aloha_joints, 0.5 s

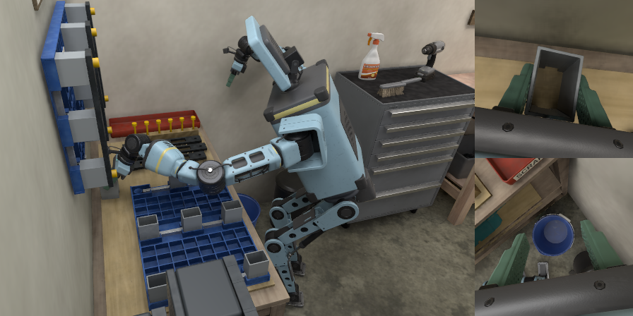R joints 138 76 -80 125 -87 93 44, 455 -350 228, 37 3 -93, 9 -100 0, 61. L joints 103 36 -58 62 -140 73 45, 763 399 77, 56 25 -79, 40 -92 0, 46. Torso joints 343. Base. Camera 104 1420 974, 13 -82 -56, -98 -19 5
[1.795, 0.622, -1.013, 1.080, -2.437, 1.272, 0.787, 0.42, 2.415, 1.324, -1.395, 2.174, -1.516, 1.630, 0.772, 0.55, 0.343, 0.000, 0.000, 0.000]

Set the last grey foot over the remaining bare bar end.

[1.796, 0.626, -1.012, 1.088, -2.436, 1.278, 0.788, 0.35, 2.415, 1.324, -1.395, 2.174, -1.516, 1.630, 0.772, 0.55, 0.343, 0.000, 0.000, 0.000]
